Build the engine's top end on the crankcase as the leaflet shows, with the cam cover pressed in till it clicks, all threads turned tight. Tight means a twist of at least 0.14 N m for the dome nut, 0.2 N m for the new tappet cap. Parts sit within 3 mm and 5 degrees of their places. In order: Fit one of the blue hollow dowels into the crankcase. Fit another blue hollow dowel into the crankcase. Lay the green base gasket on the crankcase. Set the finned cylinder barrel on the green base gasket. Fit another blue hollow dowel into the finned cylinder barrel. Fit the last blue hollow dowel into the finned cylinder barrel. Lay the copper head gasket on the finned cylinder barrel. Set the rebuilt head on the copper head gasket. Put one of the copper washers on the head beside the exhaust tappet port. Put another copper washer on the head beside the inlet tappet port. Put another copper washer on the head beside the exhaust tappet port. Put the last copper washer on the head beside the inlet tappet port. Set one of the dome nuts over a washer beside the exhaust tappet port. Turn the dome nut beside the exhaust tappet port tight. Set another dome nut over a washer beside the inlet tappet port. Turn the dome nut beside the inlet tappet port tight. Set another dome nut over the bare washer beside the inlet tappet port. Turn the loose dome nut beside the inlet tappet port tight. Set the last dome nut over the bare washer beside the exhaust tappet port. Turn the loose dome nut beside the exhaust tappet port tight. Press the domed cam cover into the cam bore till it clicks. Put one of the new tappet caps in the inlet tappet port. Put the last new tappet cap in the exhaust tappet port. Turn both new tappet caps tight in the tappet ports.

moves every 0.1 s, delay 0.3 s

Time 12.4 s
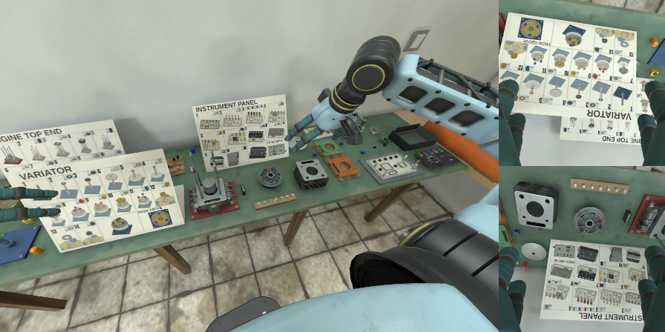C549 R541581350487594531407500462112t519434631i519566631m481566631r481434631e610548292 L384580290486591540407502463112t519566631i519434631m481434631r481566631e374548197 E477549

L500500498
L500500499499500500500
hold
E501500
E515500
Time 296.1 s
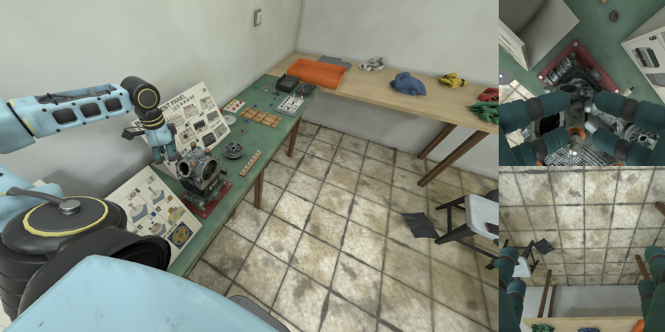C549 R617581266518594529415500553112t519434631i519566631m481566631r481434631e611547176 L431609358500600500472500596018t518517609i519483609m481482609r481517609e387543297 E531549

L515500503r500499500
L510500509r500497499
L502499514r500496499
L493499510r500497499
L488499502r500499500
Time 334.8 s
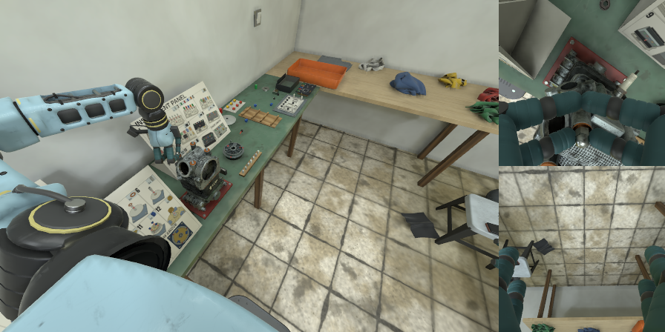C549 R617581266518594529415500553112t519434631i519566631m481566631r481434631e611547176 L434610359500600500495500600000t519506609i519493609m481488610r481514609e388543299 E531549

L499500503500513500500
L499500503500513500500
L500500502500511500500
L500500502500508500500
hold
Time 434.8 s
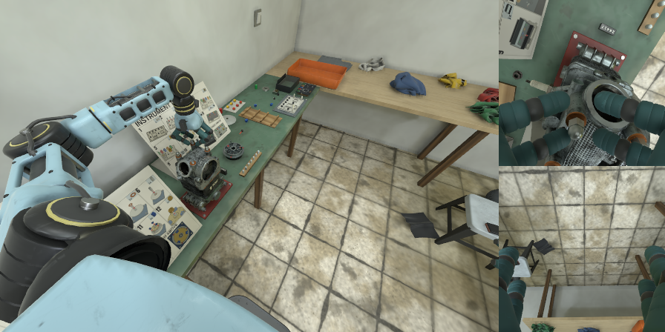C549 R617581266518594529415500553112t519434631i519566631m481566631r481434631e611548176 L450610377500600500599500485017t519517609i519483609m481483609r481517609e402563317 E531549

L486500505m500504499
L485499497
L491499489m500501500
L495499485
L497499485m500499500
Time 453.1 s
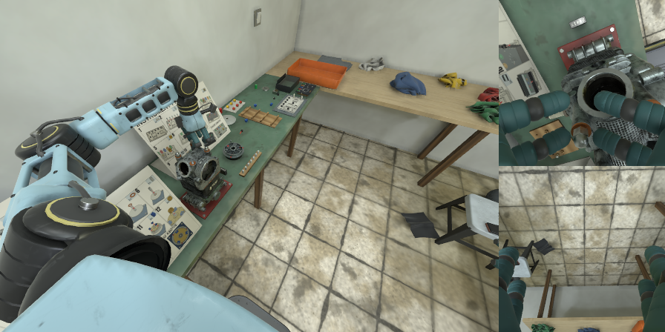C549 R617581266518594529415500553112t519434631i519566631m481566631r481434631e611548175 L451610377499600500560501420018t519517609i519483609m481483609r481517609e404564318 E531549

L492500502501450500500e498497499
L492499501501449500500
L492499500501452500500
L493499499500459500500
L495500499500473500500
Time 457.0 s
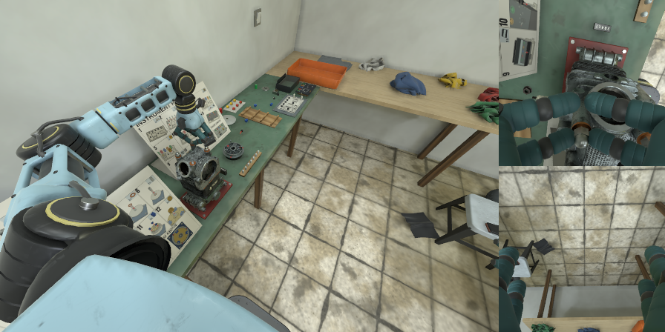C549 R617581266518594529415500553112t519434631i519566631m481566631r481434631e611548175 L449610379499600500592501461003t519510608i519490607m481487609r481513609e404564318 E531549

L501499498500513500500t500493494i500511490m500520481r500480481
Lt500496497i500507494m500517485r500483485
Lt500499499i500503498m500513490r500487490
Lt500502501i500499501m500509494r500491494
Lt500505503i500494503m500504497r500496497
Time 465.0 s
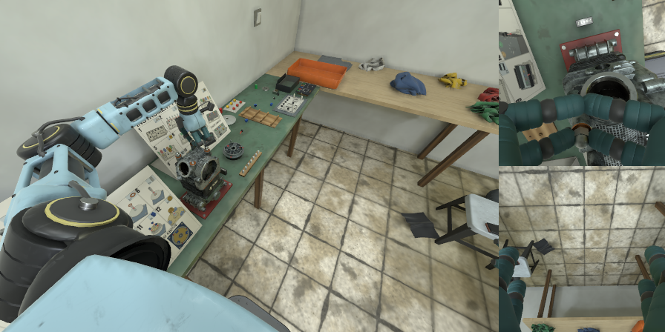C549 R617581266518594529415500553112t519434631i519566631m481566631r481434631e611548175 L451610378499600500570500429000t519507605i519495603m481488609r481512608e404564318 E531549

Lt500490492i500514488m500518485r500483486
Lt500484485i500522477m500524474r500477475
L500500498500503500500t500486488i500519482r500477475
L501500498500507500500t500491493i500512490m500522478r500478479
L501500497500512500500t500494495i500508493m500519482r500481483
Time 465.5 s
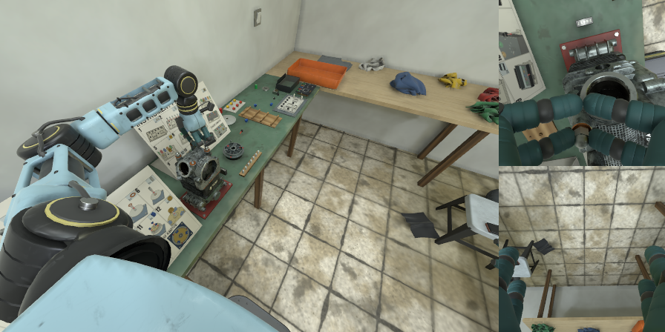C549 R617581266518594529415500553112t519434631i519566631m481566631r481434631e611548175 L451610378499600500570500429000t519507604i519495602m481488609r481512608e404564318 E531549

L502500497500515500500t500497498i500505497m500516487r500484488
L502500497500515500500t500501500i500501500m500512491r500488492
L501500497500513500500t500503502i500496503m500508495r500493496
L501500497500509499500t500506504i500492505m500503499r500498499
Lt500505503i500492504m500502499
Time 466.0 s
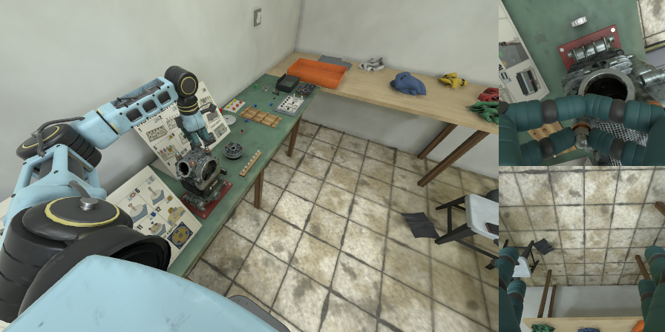C549 R617581266518594529415500553112t519434631i519566631m481566631r481434631e611548175 L451610377499600500559500420000t519506604i519496602m481488609r481512608e404564318 E531549

Lt500498498i500502498m500510493r500490493
Lt500488490i500515487m500519483r500482484
Lt500483484i500521477m500524474r500477475
Lt500488489i500517483r500477475
Lt500492493i500512489m500522477r500478478
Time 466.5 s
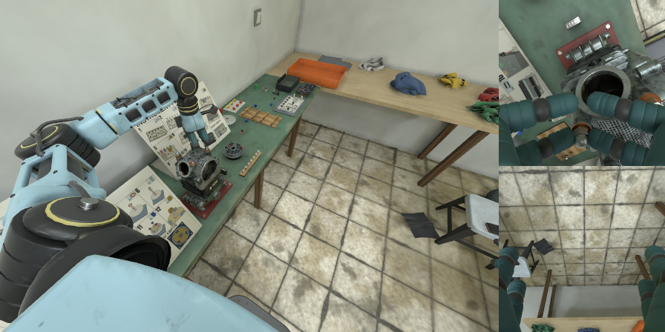C549 R617581266518594529415500553112t519434631i519566631m481566631r481434631e611548175 L452610377500600500551500414003t519510606i519491605m481487609r481512608e404564318 E531549

Lt500495495i500509492m500520481r500481482
Lt500498497i500505495m500518485r500483485
Lt500507502i500494502m500509494r500492494
Lt500515505i500483506m500498499r500502499
Lt500516505i500481507m500496501r500505501
Lt500510504i500486506m500495501r500506501
L500499499t500503501i500494502m500496500r500506501
L499499500501492500500t500499500i500499501m500497500r500502500
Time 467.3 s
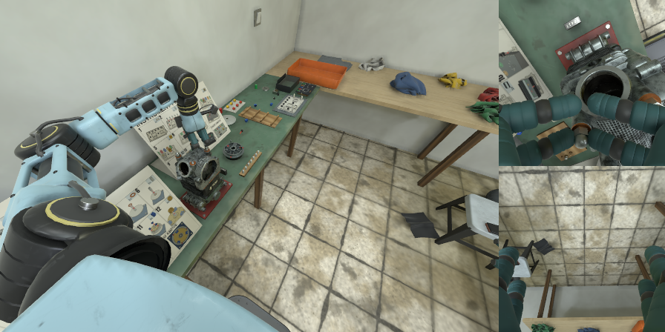C549 R617581266518594529415500553112t519434631i519566631m481566631r481434631e611548175 L452610376500600500551500414010t519515607i519488605m481486608r481513608e404564318 E531549

L497499502501481500500t500498500i500501500m500499500
L496499503500468500500t500498500i500502500m500501500r500499500
L495499504500460500500t500498500m500501500
L494499503500455500500i500502500
L493500502500454501500t500499500
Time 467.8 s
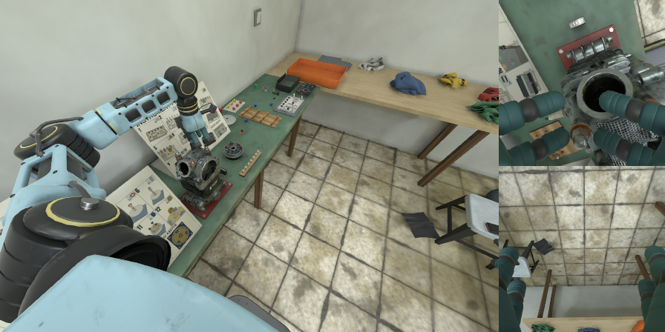C549 R617581266518594529415500553112t519434631i519566631m481566631r481434631e611548175 L451610377500600500567500426024t519520609i519480609m481482609r481518609e404564318 E531549

L492500501500453500500t500499500e498497499
L492500500500454500500i500501500e497497498
L492499500501457500500t500499500e497495499
L493499499500461501500t500499500i500501501
L496499498500473500500
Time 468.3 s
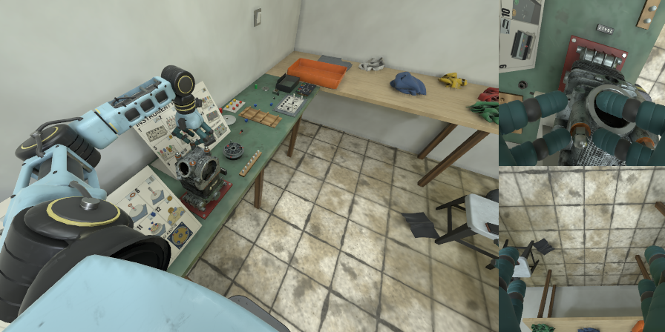C549 R617581266518594529415500553112t519434631i519566631m481566631r481434631e611548175 L449610379500600499598500480021t519518609i519481609m481483609r481517609e404564318 E531549

L498499498500486500500
Li500501500
hold
hold
Lt500495500i500505500m500505500r500495500
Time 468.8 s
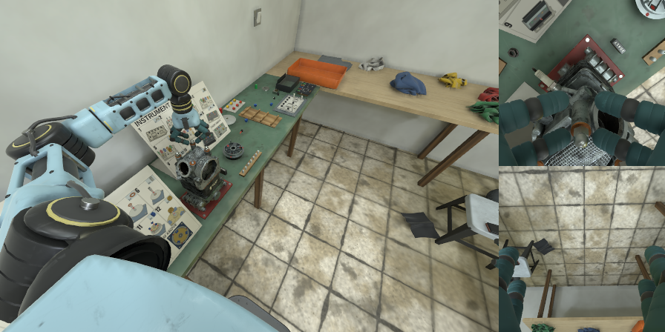C549 R617581266518594529415500553112t519434631i519566631m481566631r481434631e611547175 L447610379500600500597500524019t519517609i519482609m481483609r481517609e402563317 E531549

hold
Lt500495500i500505500m500505500r500495500
Lt500495500i500505500m500505500r500495500
Lt500495500i500505500m500499500r500500499
Lt500495500i500505500m500499500r500501500
Lt500495500i500505500
Lt500499500i500502499m500502499r500498499
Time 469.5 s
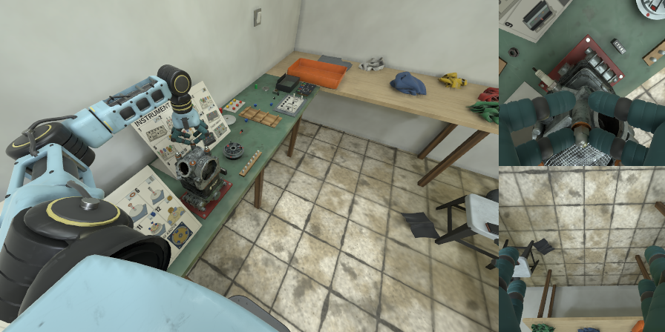C549 R617581266518594529415500553112t519434631i519566631m481566631r481434631e611547175 L447610379500600500597500524006t519511609i519489609m481487610r481513610e402563317 E531549

L500500499500501500500t500496496i500507494m500510494r500490494
L500500500500506500500t500496495i500508493m500511493r500489493
L501499500500512500500t500494494i500510491m500513491r500488491
L502499500500517500500t500498498i500504496m500507495r500493495
L503499500500520500500t500502501i500498501m500502499r500498499
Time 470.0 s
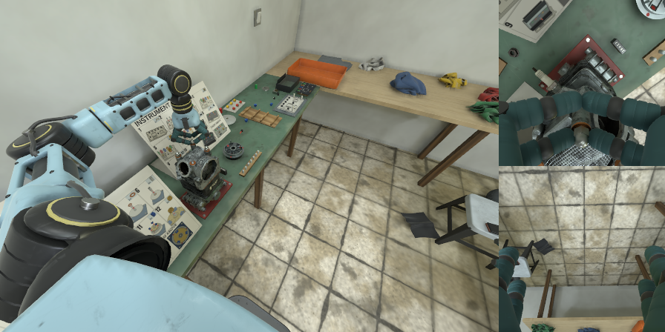C549 R617581266518594529415500553112t519434631i519566631m481566631r481434631e611547175 L447610379500600499597500524000t519506608i519494608m481487609r481512609e402563317 E531549

L503499500500521500500i500498501
L503499500500521500500t500502501
L503499499500519500500t500500499i500501499m500504498r500496498
L502500499500515500500t500493494i500511491m500514489r500486489
L501500499500509500500t500487488i500518481m500522478r500478478
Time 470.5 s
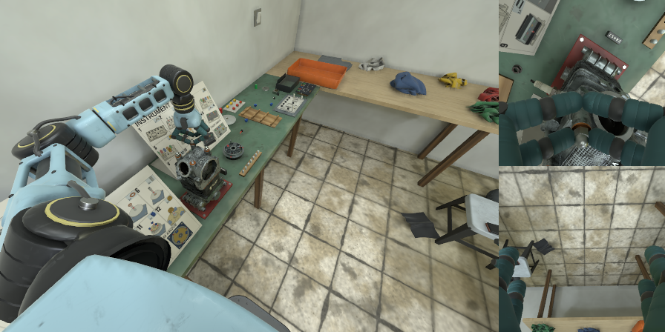C549 R617581266518594529415500553112t519434631i519566631m481566631r481434631e611547175 L448610379499600500600501496000t519507608i519493608m481487609r481513609e403563318 E531549

Lt500486487i500519478m500524474r500476474
Lt500490491i500514485m500521479r500479479
Lt500494495i500510490m500518484r500482484
Lt500497497i500506494m500515488r500486488
L500499498500502500500t500500499i500502497m500510492r500490492
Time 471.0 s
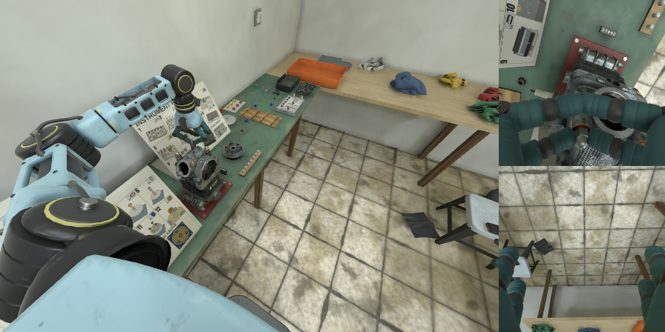C549 R617581266518594529415500553112t519434631i519566631m481566631r481434631e611547175 L449610379499600500598501480000t519505605i519496605m481488609r481512609e404564318 E531549

L500499498500506500500t500503501i500497500m500506496r500494496
L501499498500510500500t500505503i500494503m500502499r500498499
L501499498500512500500
L501499497500512500500t500502502i500498502m500504498r500496498
Lt500492495i500510492m500515489r500486489
L500500498t500486487i500519481m500522478r500478478
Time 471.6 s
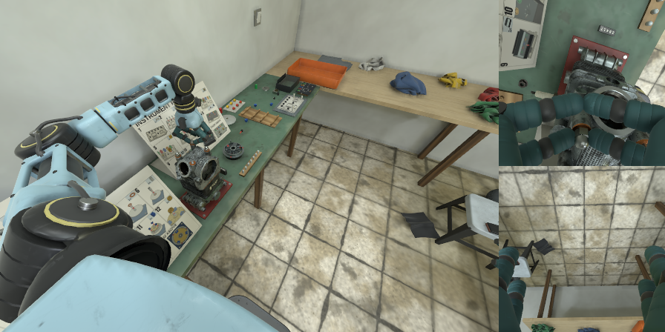C549 R617581266518594529415500553112t519434631i519566631m481566631r481434631e611547175 L449610379499600499597501474000t519508606i519493606m481487609r481513609e404564318 E531549

Lt500485485i500521477m500524473r500476473
Lt500490491i500514486m500522477r500478477
Lt500494495i500510492m500520482r500480482
Lt500496497i500507494m500518484r500482484
Lt500502500i500500499m500512490r500488490
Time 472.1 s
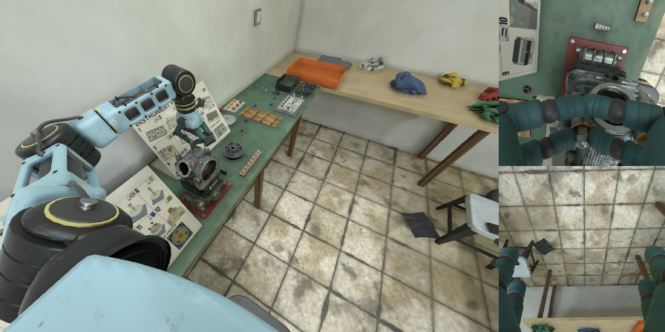C549 R617581266518594529415500553112t519434631i519566631m481566631r481434631e611548175 L449610378499600499593501464000t519505604i519496602m481488609r481512609e404564318 E531549

Lt500512503i500488504m500501497r500499497
Lt500517505i500481506m500495500r500505500
Lm500494500r500506500
Lt500507502i500489503m500494500r500506500
L500498499t500501500i500496501m500497500r500503500
L500496499t500498500i500500501m500499500
L500491500i500502501
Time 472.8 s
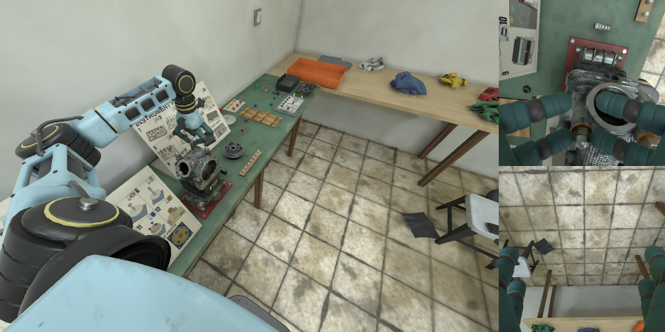C549 R617581266518594529415500553112t519434631i519566631m481566631r481434631e611548175 L449610378499600499593501464022t519521609i519482608m481484609r481516609e404564318 E531549

L499482500t500498500r500499500
L499476500i500502500
L499476499t500499500
L500481498t500499500i500501500
Lt500499500i500501500
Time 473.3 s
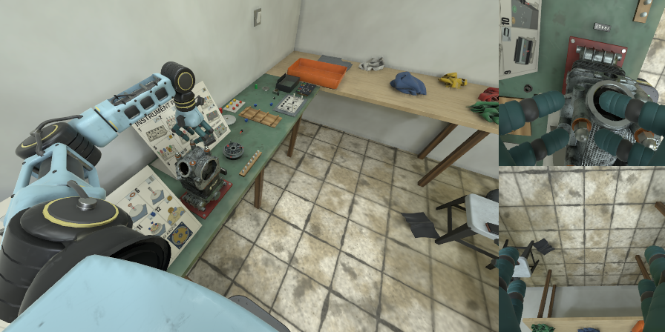C549 R617581266518594529415500553112t519434631i519566631m481566631r481434631e611547175 L449607379499600500593501464025t519521609i519479609m481481609r481519609e404563318 E531549

L500495499
Lt500499500i500501500
Li500501500
hold
L498499498
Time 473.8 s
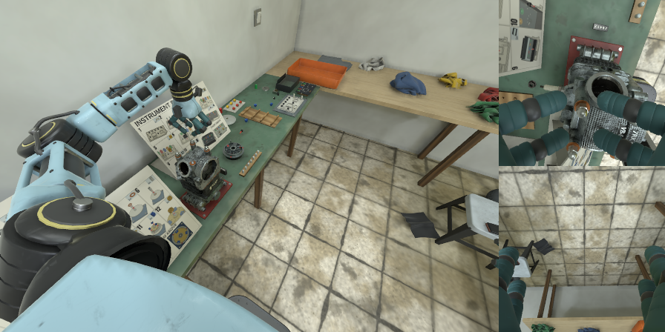C549 R617581266518594529415500553112t519434631i519566631m481566631r481434631e611547175 L449600379499600500593501464022t519519609i519481609m481481609r481518609e405563319 E531549

L493499497501497500500
L485498494501493500500
L473499491501488501500
L460501487501483502500
L448506483502477503500
L440512479503473503500
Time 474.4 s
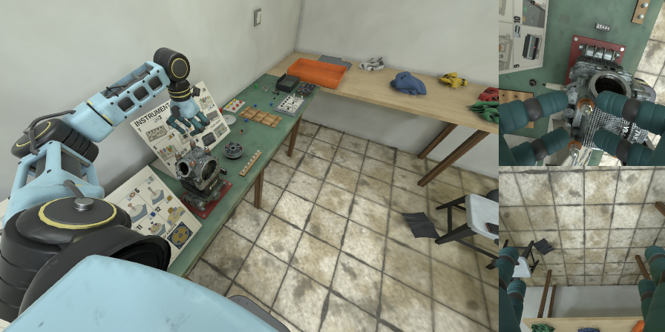C549 R617581266518594529415500553112t519434631i519566631m481566631r481434631e611547175 L447600378499600500594501467020t519518609i519482609m481481609r481518609e403561318 E531549

L435520476503471504500e479442459
L434526475504470504500e487453463
L435533475504469504500
L436537476505470504500
L438541476505471504500
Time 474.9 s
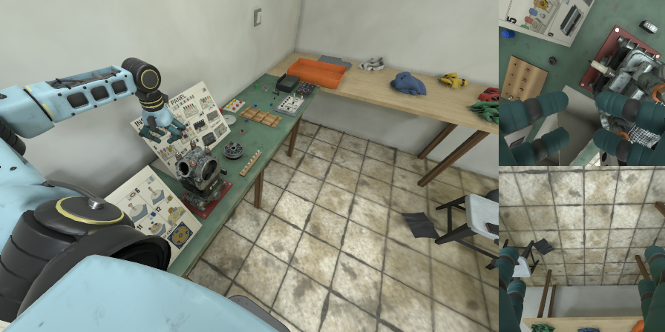C549 R617581266518594529415500553112t519434631i519566631m481566631r481434631e611547175 L425604371494600503600506501020t519518609i519482609m481482609r481518609e391541303 E531549

L439542476506472504500
L440544476507474505500
L441545476507475505500
L444547476507476505500
L448550476507477504500
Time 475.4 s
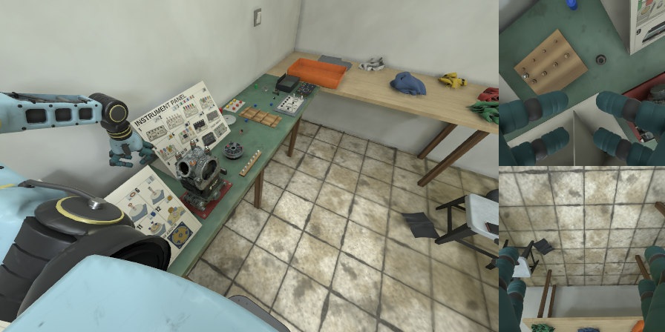C549 R617581266518594529415500553112t519434631i519566631m481566631r481434631e611547176 L396621361487599505588509547020t519518609i519482609m481482609r481518609e389530293 E531549

L453553475507478503500
L460552476507479502500
L469548478507481500500
L478540482506484500500
L486530487504488499500
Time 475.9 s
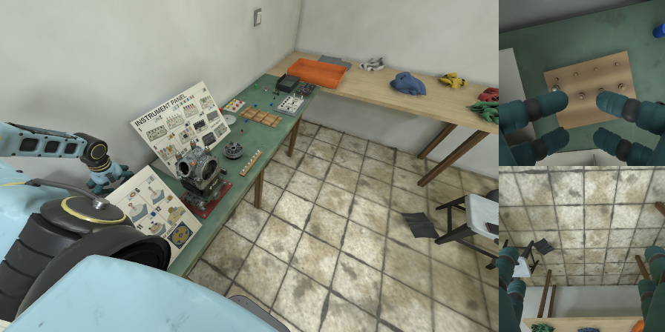C549 R617581266518594529415500553112t519434631i519566631m481566631r481434631e611547176 L369646350478597509561506579020t519518609i519482609m481482609r481518609e388535296 E531549

L493520491502492500500
L497511495501496500500
hold
hold
hold
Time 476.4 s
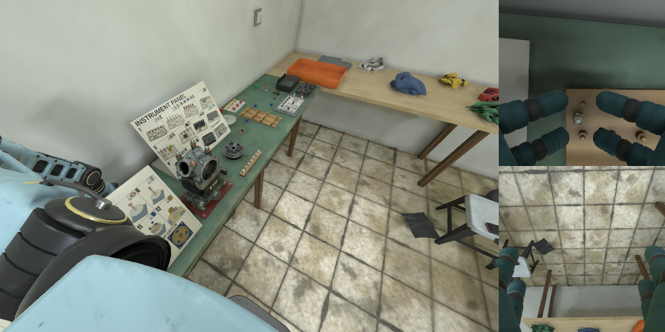C549 R617581266518594529415500553112t519434631i519566631m481566631r481434631e611547176 L361660344477597511543500590020t519518609i519482609m481482609r481518609e389543299 E531549

hold
hold
L501499500
hold
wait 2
L500505498501499500500
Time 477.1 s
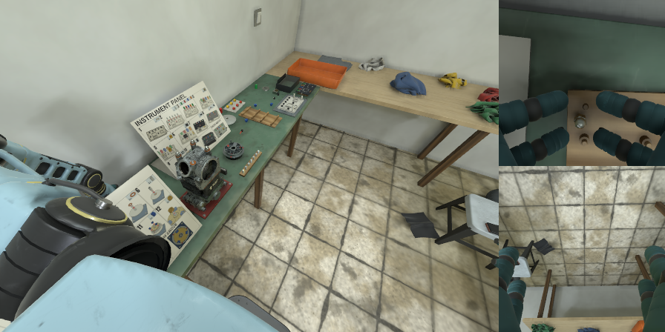C549 R617581266518594529415500553112t519434631i519566631m481566631r481434631e611547176 L361661344477597511543500590020t519518609i519482609m481482609r481518609e389543300 E531549

L499511498501497500500
L499517498
L499519498500498500500
L499515498
L499510499
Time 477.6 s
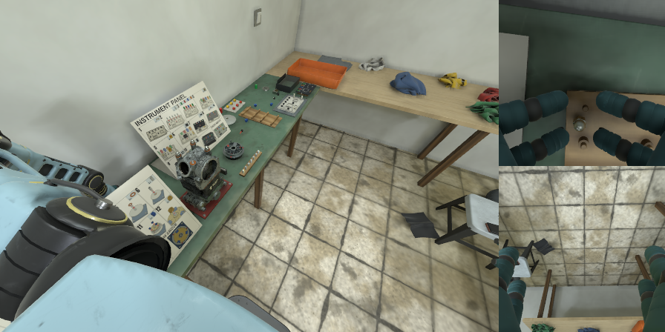C549 R617581266518594529415500553112t519434631i519566631m481566631r481434631e611547176 L361663344477597511541499591020t519518609i519482609m481482609r481518609e389544300 E531549

L500505499
hold
Lm500500501r500501501
hold
hold
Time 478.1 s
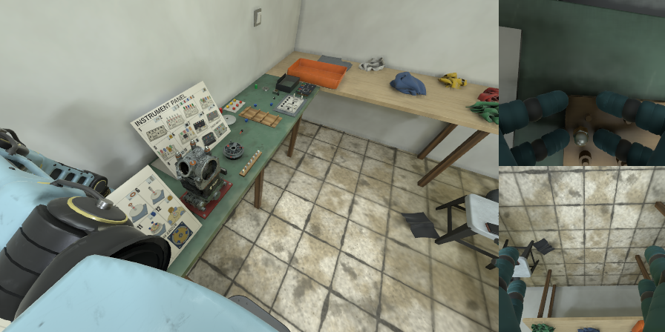C549 R617581266518594529415500553112t519434631i519566631m481566631r481434631e611547176 L360669344476597511540499592020t519518609i519482609m481482608r481518608e389549303 E531549

Lt500495500i500505500m500504501r500496501
hold
Lt500495500i500505500m500504501r500496501
Lt500495500i500505500m500504501r500496501
Lt500495500i500505500m500504501r500496501
Lt500495500i500505500m500499501r500501501
Lt500495500i500505500
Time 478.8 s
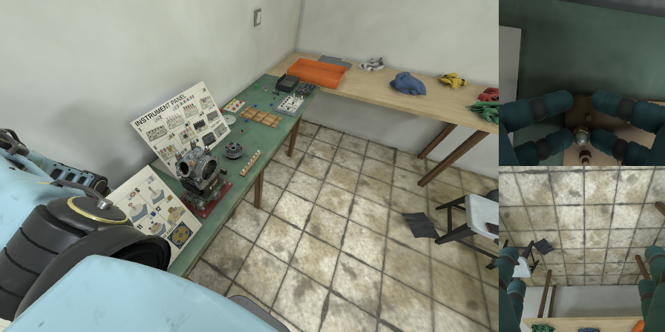C549 R617581266518594529415500553112t519434631i519566631m481566631r481434631e611547176 L360669344477597511540499592011t519514609i519486609m481486608r481514608e389550303 E531549

Lt500495500i500505500
Lt500499500i500501500m500500501r500500501
Lt500500498i500502498m500503499r500497499
L500500500t500500498i500501498
L500498500i500502498
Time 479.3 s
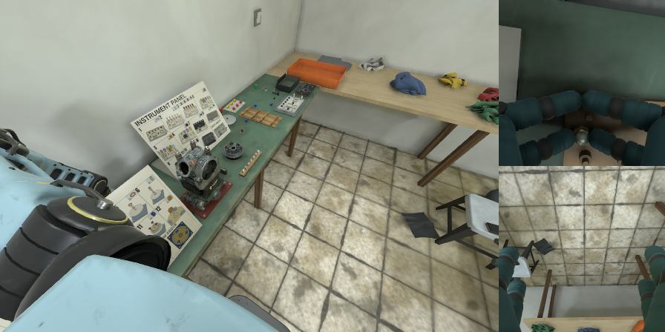C549 R617581266518594529415500553112t519434631i519566631m481566631r481434631e611547176 L360669344477597511540499592000t519507609i519492609m481487608r481513608e389550303 E531549

L500493500500501500500t500499499i500502498m500504498r500496498
L501486501499503500500i500500499m500502499r500498499
L504477503498507500500
L508468505496513501500
L512460508494520501500
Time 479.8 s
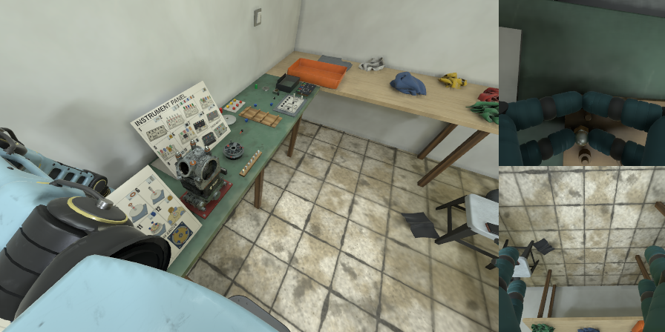C549 R617581266518594529415500553112t519434631i519566631m481566631r481434631e611547176 L361667344477597511541500591000t519507608i519493608m481487608r481513608e390549302 E531549

L517453512492527500500i500503498m500504498r500496498
L524449515490533499500i500503499
L529446517489537498500
L533445518489539497500i500500501m500502499r500498499
L537446517489540496500i500499500
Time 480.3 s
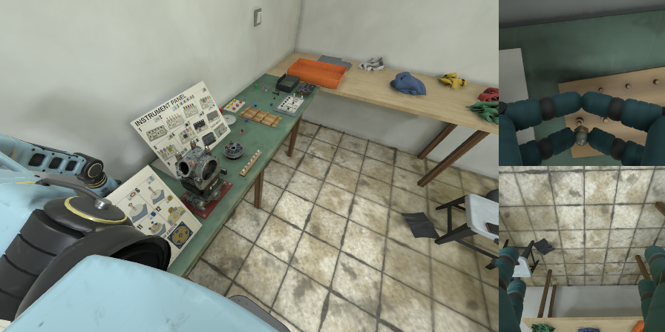C549 R617581266518594529415500553112t519434631i519566631m481566631r481434631e611547176 L366651348478597509564507577000t519507608i519493607m481487608r481513608e388539298 E531549

L539448516489541495500i500500499
L540450515490541494500i500501499m500502499
L540453513491541494500i500502499m500503499
L540456511492541493500m500504498r500497498
L541460509493542493500i500501500m500502499r500498499e497506499
